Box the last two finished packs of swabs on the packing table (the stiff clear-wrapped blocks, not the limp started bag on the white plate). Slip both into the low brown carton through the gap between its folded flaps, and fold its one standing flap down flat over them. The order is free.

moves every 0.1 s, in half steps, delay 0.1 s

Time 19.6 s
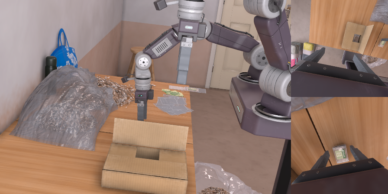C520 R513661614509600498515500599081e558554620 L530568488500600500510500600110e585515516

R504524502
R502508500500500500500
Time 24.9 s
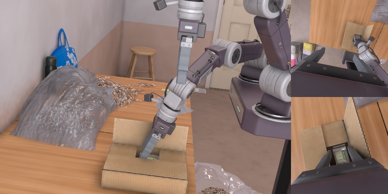C520 R514652534464593507511497599063e579567573 L530568488500600500510500600110e585515516

R502498502
hold
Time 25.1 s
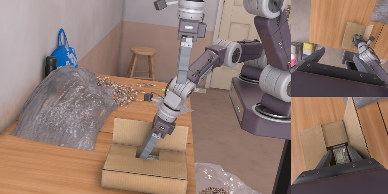C520 R514652534464593507511497599063e578567574 L530568488500600500510500600110e585515516

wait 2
R510476500500500500460
R518450500500500500460
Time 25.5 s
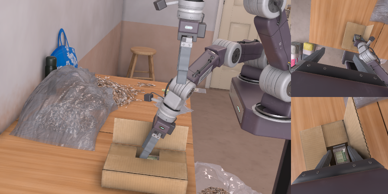C520 R514652534464593507511497599063e578567574 L530568488500600500510500600110e585515516

R518418504498500498460
R514398510496498496471
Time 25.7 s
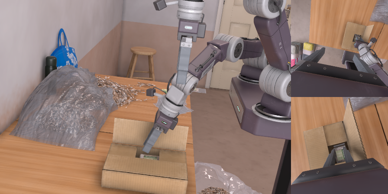C520 R515647533464593507511497599029e580562574 L530568488500600500510500600110e585515516

R510394524490498492500
R508406536486498486500
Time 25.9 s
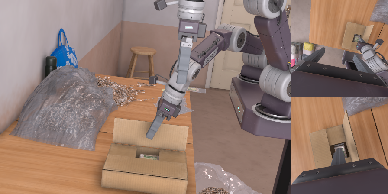C520 R517634534466594504510499600000e581553576 L530568488500600500510500600110e585515516

R506434550482498484500
R506466558478496482500
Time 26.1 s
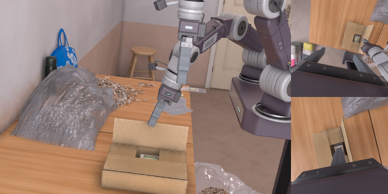C520 R517625538471596498509505599000e581544581 L530568488500600500510500600110e585515516

R508498566474496482500
R508524568468496480500
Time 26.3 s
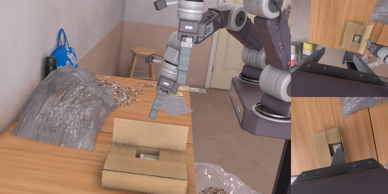C520 R518623545477597489508513599000e581537588 L530568488500600500510500600110e585515516

R508540556466496480500
R506544536466496482500
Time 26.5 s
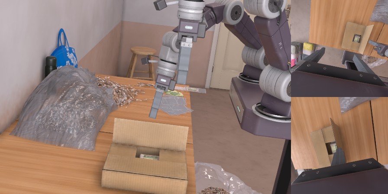C520 R519627552484596478508524597000e579533595 L530568488500600500510500600110e585515516

R504540506474496488500
R502532480484498492500
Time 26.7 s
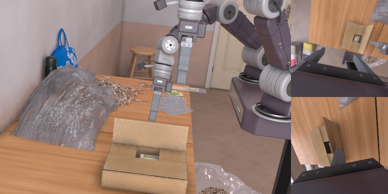C520 R519631554490594466509535593000e575533600 L530568488500600500510500600110e585515516

R500516456492498496500
R498502442
